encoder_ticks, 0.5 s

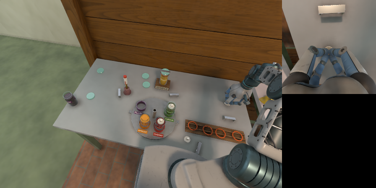R joints 67 -50 49 79 0 51 -62, 574 -289 41, 0 0 -100, 71 71 0, 6, tips 0 -13 157, 12 0 158, 0 12 158, -13 0 157. Torso joints 597. Base. Camera 11 179 758, 56 13 -82, 23 -97 0
2810,1477,2606,2952,2048,2632,1346,6,0,-13,157,12,0,158,0,12,158,-13,0,157,597,0,0,2048

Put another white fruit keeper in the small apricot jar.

2835,1347,2416,3140,2049,2635,1450,0,0,-9,155,5,0,153,0,5,153,-7,0,153,597,0,0,2048
